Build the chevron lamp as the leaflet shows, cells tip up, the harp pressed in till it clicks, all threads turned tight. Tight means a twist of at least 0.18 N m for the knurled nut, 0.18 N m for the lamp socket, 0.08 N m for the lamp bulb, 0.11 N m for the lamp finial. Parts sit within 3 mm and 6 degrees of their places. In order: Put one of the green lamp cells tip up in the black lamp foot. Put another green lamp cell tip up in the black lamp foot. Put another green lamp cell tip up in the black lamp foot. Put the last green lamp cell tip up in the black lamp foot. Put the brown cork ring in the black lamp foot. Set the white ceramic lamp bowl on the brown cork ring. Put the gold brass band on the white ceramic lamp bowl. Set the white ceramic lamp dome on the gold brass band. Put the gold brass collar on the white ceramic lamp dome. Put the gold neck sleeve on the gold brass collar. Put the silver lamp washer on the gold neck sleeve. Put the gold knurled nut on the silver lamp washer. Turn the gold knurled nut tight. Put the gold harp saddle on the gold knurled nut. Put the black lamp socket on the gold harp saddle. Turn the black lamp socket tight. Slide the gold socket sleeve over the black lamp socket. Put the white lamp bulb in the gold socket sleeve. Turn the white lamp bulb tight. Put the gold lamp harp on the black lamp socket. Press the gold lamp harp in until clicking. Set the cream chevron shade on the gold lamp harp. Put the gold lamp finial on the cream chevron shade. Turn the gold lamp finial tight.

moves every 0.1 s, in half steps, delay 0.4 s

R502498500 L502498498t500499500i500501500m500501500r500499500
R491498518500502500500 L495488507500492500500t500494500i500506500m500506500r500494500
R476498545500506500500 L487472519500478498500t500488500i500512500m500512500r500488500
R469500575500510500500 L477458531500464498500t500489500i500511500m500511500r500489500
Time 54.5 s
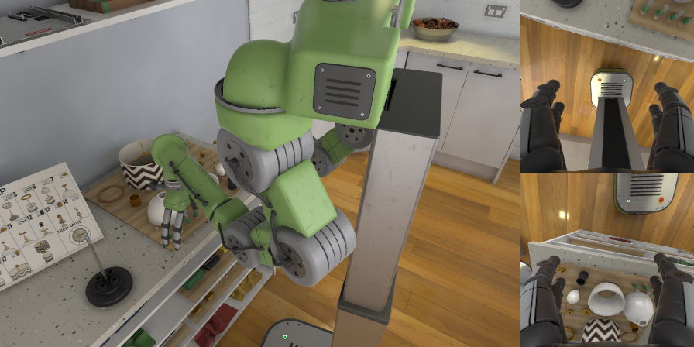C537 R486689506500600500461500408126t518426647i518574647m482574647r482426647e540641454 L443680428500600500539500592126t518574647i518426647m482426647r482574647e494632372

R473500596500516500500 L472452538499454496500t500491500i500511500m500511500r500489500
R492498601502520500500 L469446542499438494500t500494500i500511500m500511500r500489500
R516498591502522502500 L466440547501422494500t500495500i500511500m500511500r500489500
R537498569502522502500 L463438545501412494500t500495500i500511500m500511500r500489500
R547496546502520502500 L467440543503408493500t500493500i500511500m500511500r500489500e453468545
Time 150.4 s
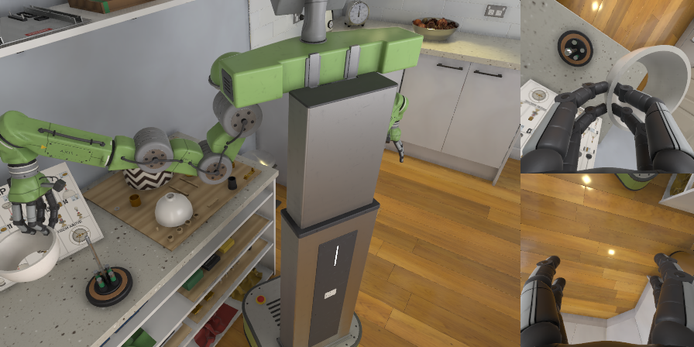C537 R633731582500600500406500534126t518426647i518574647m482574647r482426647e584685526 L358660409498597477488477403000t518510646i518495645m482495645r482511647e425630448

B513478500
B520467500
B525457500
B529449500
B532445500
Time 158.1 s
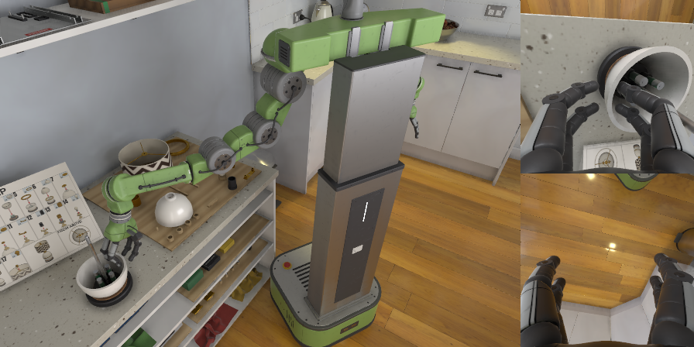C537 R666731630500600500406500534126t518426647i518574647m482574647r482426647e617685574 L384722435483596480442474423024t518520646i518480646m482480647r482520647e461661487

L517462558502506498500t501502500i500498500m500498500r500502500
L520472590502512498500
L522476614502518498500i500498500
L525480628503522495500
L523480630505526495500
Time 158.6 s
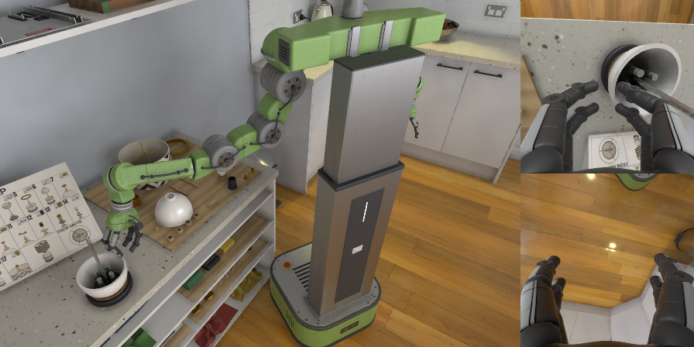C537 R666731630500600500406500534126t518426647i518574647m482574647r482426647e617686574 L386714442483596480440474424024t518520646i518480646m482480647r482521647e465661491

L525482630505528493500
L525484630505530493500
L525484630505532493500
L525486630505534493500
L525486630505534493500
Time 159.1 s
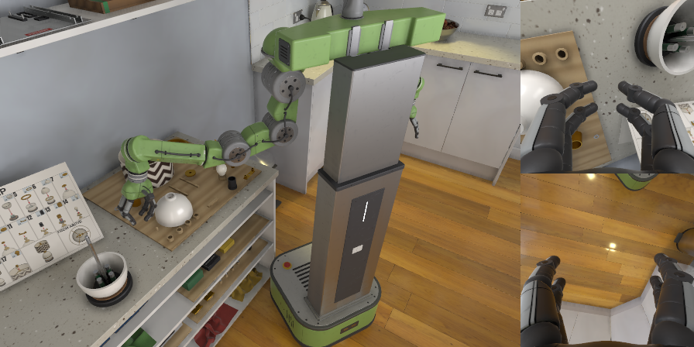C537 R666731630500600500406500534126t518426647i518574647m482574647r482426647e617686574 L392708474482597485426477438028t519522646i518478647m482478647r482522647e475666505

Re500502500 L525488628504534491500e519486535
Re500504500 L523490616504532491500e514484530
L520494600505530493500
L518496576503524495500
L515498562503518495500
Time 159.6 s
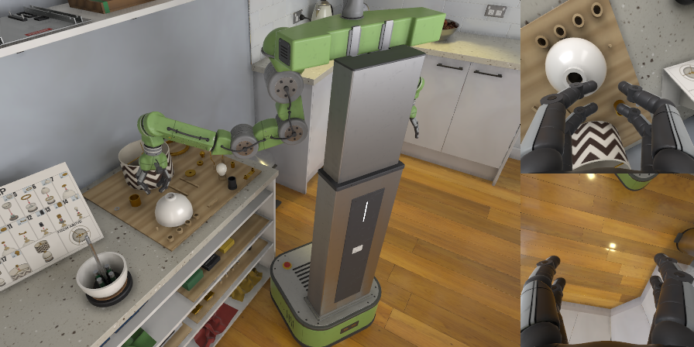C537 R666731630500600500406500534126t518426647i518574647m482574647r482426647e617686574 L398704508484598493409482461028t519522646i518478647m482478647r482522647e482666516

L521500571503520495500
L528500590501526494500
L535502603501530494500
L535504605501530494500
L528504588501526496500
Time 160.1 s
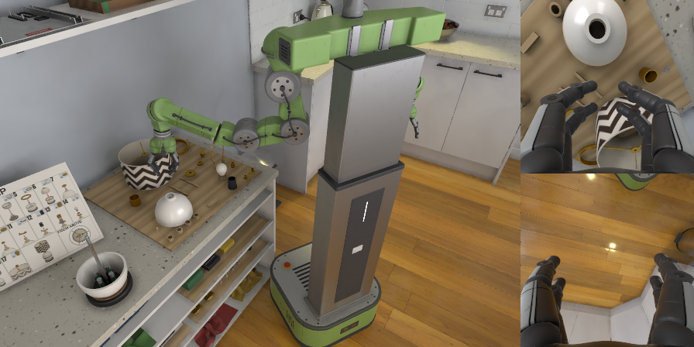C537 R666731630500600500406500534126t518426647i518574647m482574647r482426647e617686574 L403704530487599498403487481028t519522646i518478647m482478647r482522647e484664522

L523504571501520496500
L520506564501518496500
L516508566501518496500
L515510572501518496500
L513512575501518496500
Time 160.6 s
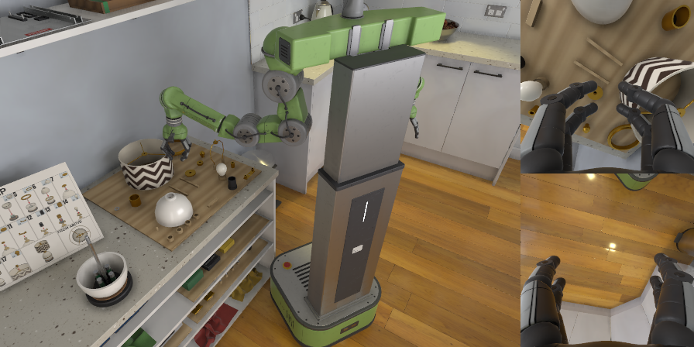C537 R667732631500600500406500534126t518426647i518574647m482574647r482426647e617686574 L411705554492600500400492505028t519522646i518478647m482478647r482522647e486663529

L510512567502516498500
L503516562502514498500
L491530573502516498500
L480544591499518496500
L470556603500518498500
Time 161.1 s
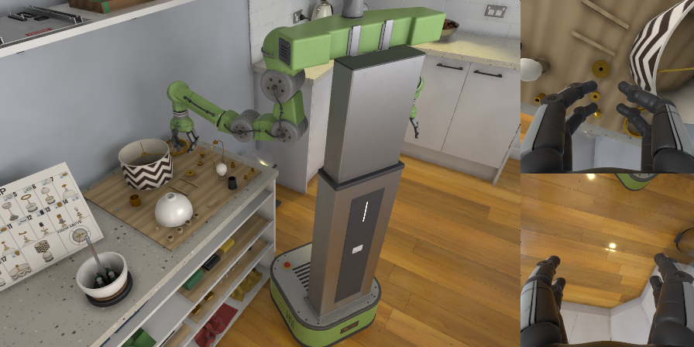C537 R666731630500600500406500534126t518426647i518574647m482574647r482426647e617686574 L415708573496600500402496521028t519522646i518478647m482478647r482522647e483663536

L464560606502518498500
L464558596502516500500
L468548583502512502500
L478536561502508502500
L485524541
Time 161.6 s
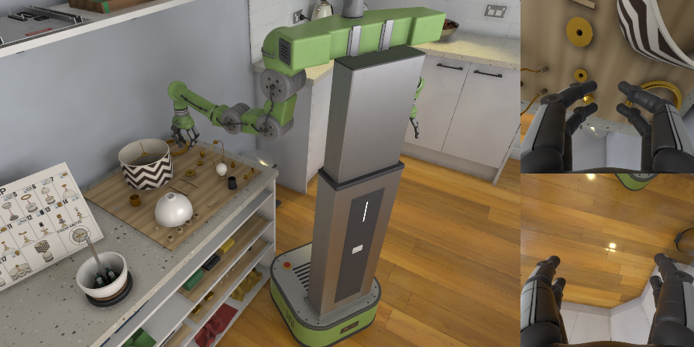C537 R666731630500600500406500534126t518426647i518574647m482574647r482426647e617686574 L409720597500600499407500536028t519522646i518478647m482478647r482522647e471661551

L491512520
hold
L500500498502500502500
hold
L500500498
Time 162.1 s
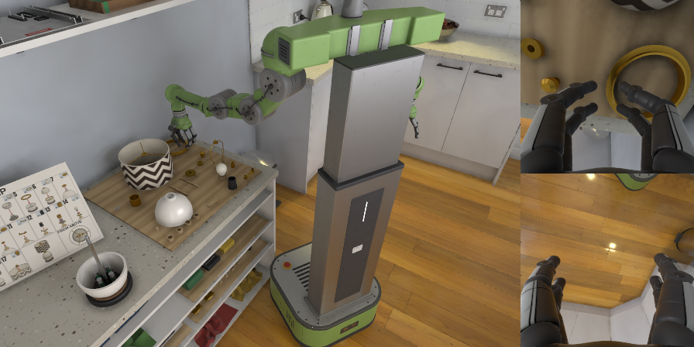C537 R667731630500600500406500534126t518426647i518574647m482574647r482426647e617686574 L404729612501600499409501542028t519522646i518478647m482478647r482522647e462654563

L495508497
L493516497502500500500
L497522496
L500524498
L502526498
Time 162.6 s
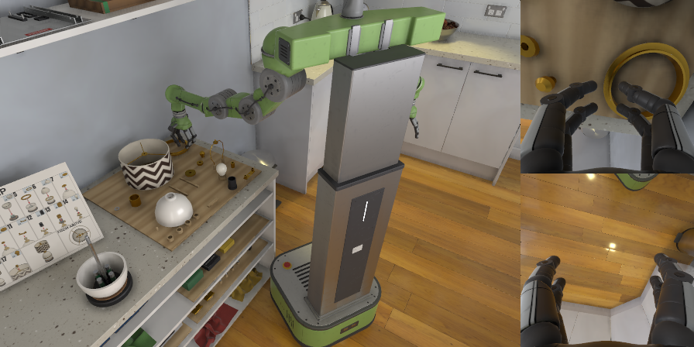C537 R667731630500600500406500534126t518426647i518574647m482574647r482426647e617686574 L403730612500600500409500542028t519522646i518478647m482478647r482522647e461654563

L500520498
L502512498
hold
hold
Lt500498500i500502500m500503500r500497500
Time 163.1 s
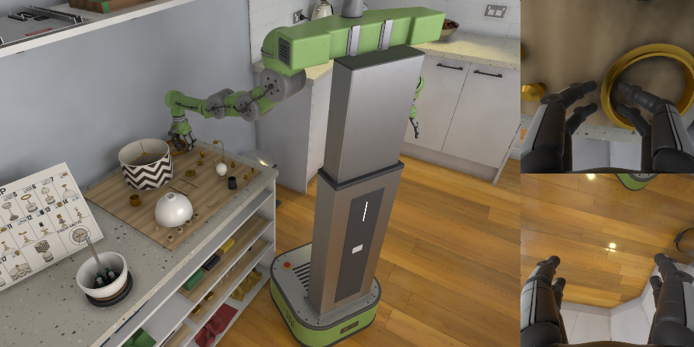C537 R667731630500600500406500534126t518426647i518574647m482574647r482426647e617686574 L403737612500600500409500542028t519522646i518478647m482478647r482522647e460655564

Lt500496500i500504500m500505500r500495500
Li500504500
Lt500496500i500504500m500505500r500495500
Lt500496500i500504500m500505500r500495500
Lt500496500i500504500m500505500r500495500
Lt500496500i500504500m500505500r500495500
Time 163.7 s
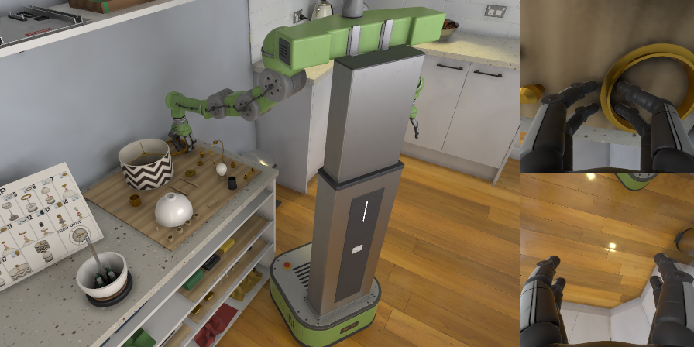C537 R667731630500600500406500534126t518426647i518574647m482574647r482426647e617686574 L403737612500600500409500542022t519519646i518481646m482482647r482518647e460655564

Lt500496500i500504500m500505500r500495500
Lt500496500i500505500m500501500r500499500
Lt500498499i500505498m500506498r500494498
Lt500492496i500514494m500515493r500485493
Lt500486493i500522489m500523488r500477488
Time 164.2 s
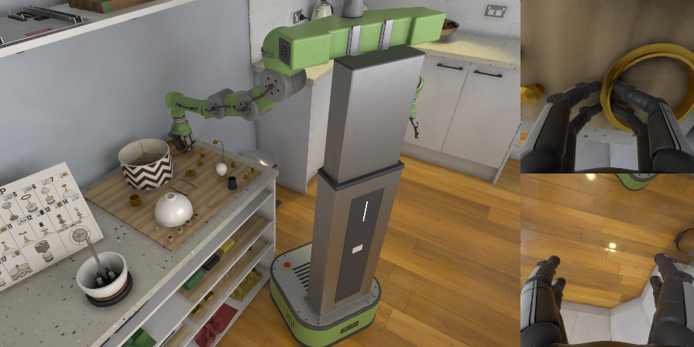C537 R667731630500600500406500534126t518426647i518574647m482574647r482426647e617686574 L403737612500600501409500542011t519513647i518486647m482487647r482513647e460655564

Lt500484492i500523488m500524487r500475487
Lt500485493m500524488r500476488
Li500522489
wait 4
L501498496
hold
hold
hold
L501476496503500508500
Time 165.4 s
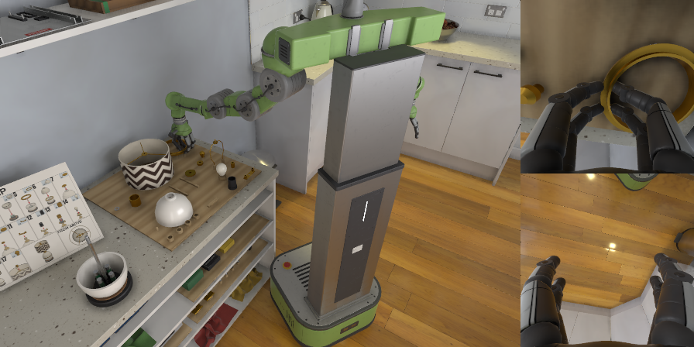C537 R667731630500600500406500534126t518426647i518574647m482574647r482426647e617686574 L403737612500600501409500542008t519511646i518488646m482489646r482512646e460655564

L501448494506500511500
L502416487504500509500
L501392482501498504500
L500386478i500521490m500522489
L498394476500496500500
L495416472500496500500
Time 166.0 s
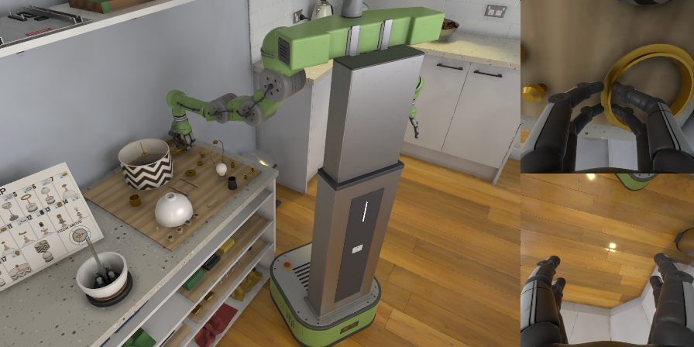C537 R666731630500600500406500534126t518426647i518574647m482574647r482426647e617686574 L403731611495600503410494542008t519512646i518488645m482489646r482512646e465659559

L496438464500496498500
L494452442498492498500
L489454419498486500500
L487458393500480500500
L486460377500476500500
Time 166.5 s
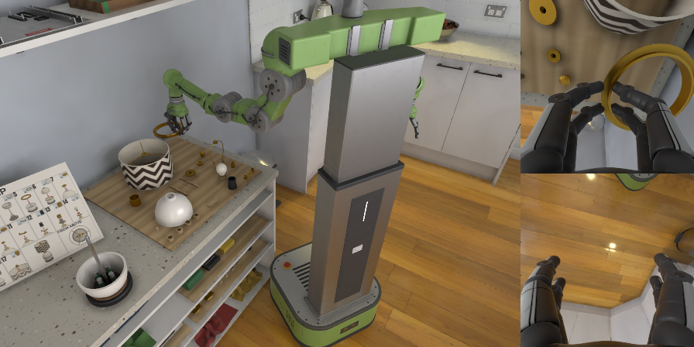C537 R667731630500600500406500534126t518426647i518574647m482574647r482426647e617686574 L402706605494600504409493540008t519512646i518488645m482489646r482512646e466654555

L486464368500472498500
L486464366498470498500
L484466367498468498500
L484466367498466500500
L484468365498466500500
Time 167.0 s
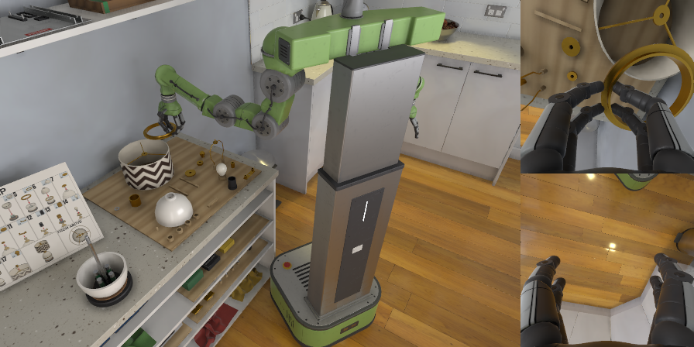C537 R667731630500600500406500534126t518426647i518574647m482574647r482426647e617686574 L399695580493600503403493525008t518512646i518488645m482489646r482512646e469654541

L486470364500464498500
L486472364500462498500
L486472364498462500500
L484472365498462500500
L484474365498462500500
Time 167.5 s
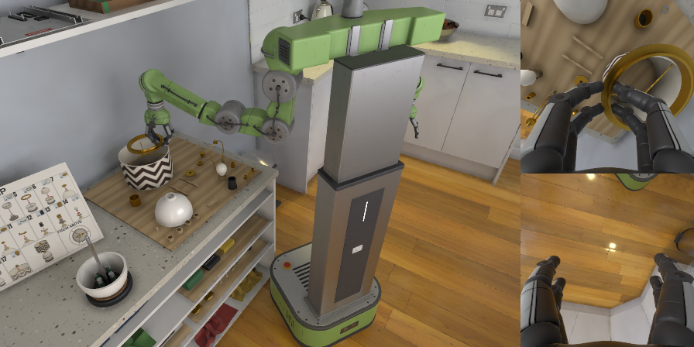C537 R666731630500600500406500534126t518426647i518574647m482574647r482426647e617686574 L395687546493600501400493496008t518512646i518488645m482489646r482512646e470650527

L486476364498462500500t500484492i499520491m499522490r499475487
L488478366498464500500
L486478366498464500500
L486478364498466500500
L486480364498468502500
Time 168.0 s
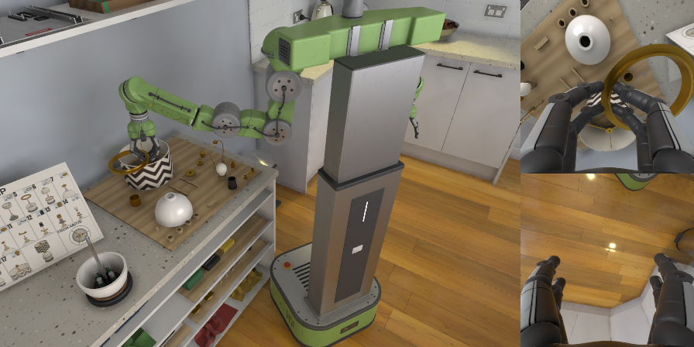C537 R666731630500600500406500534126t518426647i518574647m482574647r482426647e618686574 L391681511494600499408494462008t518512646i518488645m482489646r482512646e466646514

L486482366498468502500
L486484366498470502500
L486484368498474502500
L489486380498480502500
L492488398498484502500
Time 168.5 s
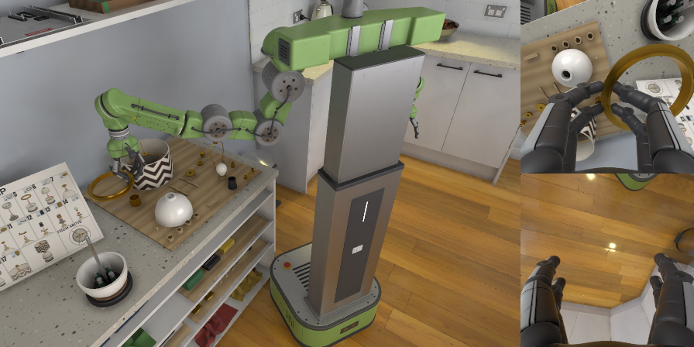C537 R666731630500600500406500534126t518426647i518574647m482574647r482426647e618686574 L387676476495600497424495436008t518512646i518488645m482489646r482512646e458640498

L494490420496488503500
L495494438496492503500
Re500502500 L493510450e493478475
L494530456
L495560474
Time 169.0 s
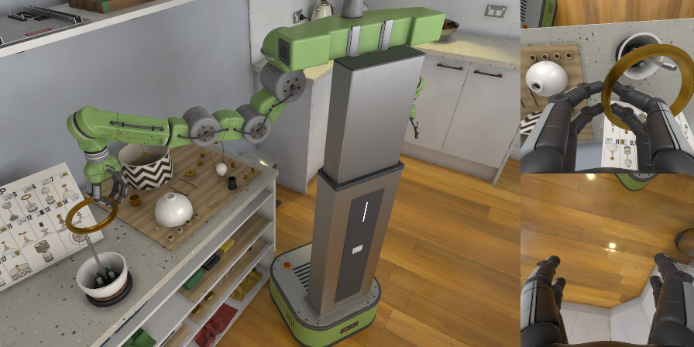C537 R666731630500600500406500534126t518426647i518574647m482574647r482426647e618686574 L384673445497600497438496422008t518512646i518488645m482489646r482512646e451631482

L498584490
L498598502
L501598504
L501596506
L501592504
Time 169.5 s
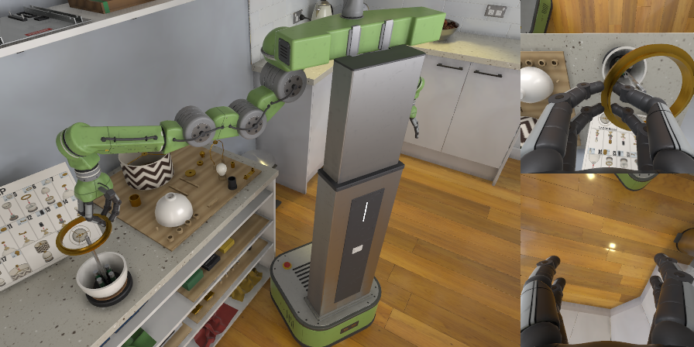C537 R666731630500600500406500534126t518426647i518574647m482574647r482426647e618687574 L383682434497600496440495420008t518512646i518488645m482489646r482512646e449633477

L499574504t501484492i499520492m499522490r499475487
L498554502i499520492m499522490r499475487
L498526502i499520491m499522490r499475487
L501508504i499520491m499522490r499475487
Li499520491m499522490r499475487
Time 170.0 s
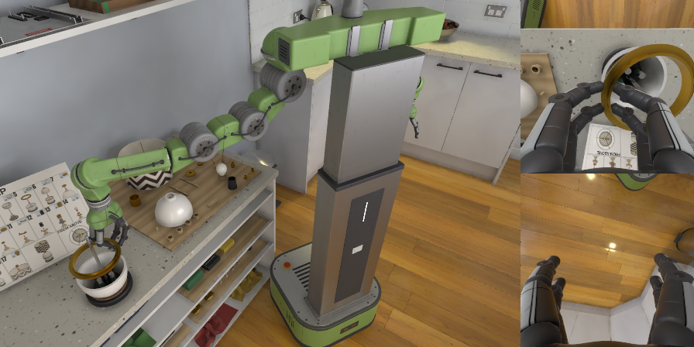C537 R666731630500600500406500534126t518426647i518574647m482574647r482426647e618686574 L383707434497600496440495420008t518512646i518488645m482489646r482512646e450644477

L502498502i499520491m499522490r499475487
Li499520491m499522490r499475487
Li499520491m499522490r499475487
Li499520491m499521490r499475487
Li499520491m499521490r499475487
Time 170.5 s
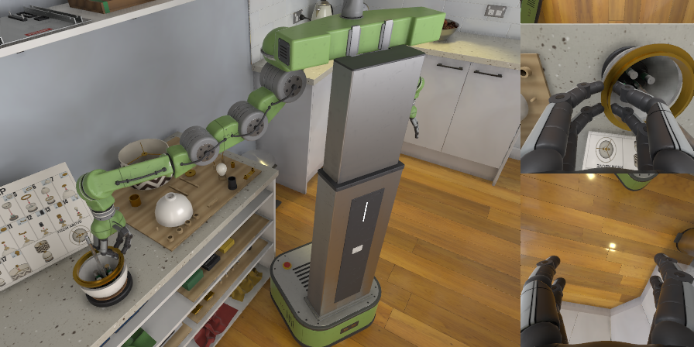C537 R666731630500600500406500534126t518426647i518574647m482574647r482426647e618687574 L383712434496600496440494420008t519512646i518488646m482489646r482512646e450646478

L502496502i499520491m499521490r499475487
Li499520491m499522490r499475487
Li499520491m499521490r499475487
Li499520491m499521490r499475487
L502504502498500502500i499520491m499521490r499475487
L504514501496500503500i499520491m499521490r499475487
L504520501496500503500i499520491m499521490r499475487
L502516502496500503500i499520491m499521490r499475487
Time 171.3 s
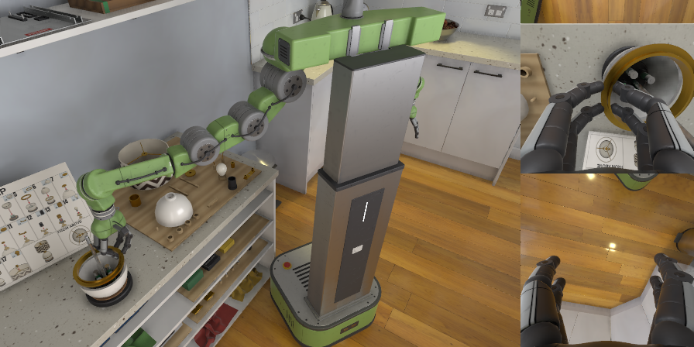C537 R666731630500600500406500534126t518426647i518574647m482574647r482426647e618687574 L383712434496600496440494420008t519512646i518488646m482489646r482512646e451646478

L502512502i499520491m499521490r499475487
L502510500i499520491m499521490r499475487
L500506500t500492496i499511496m499511496r499487494
Lt500501500i500501500m500501500r500499500
L502498500i500499500m500499500r500501500
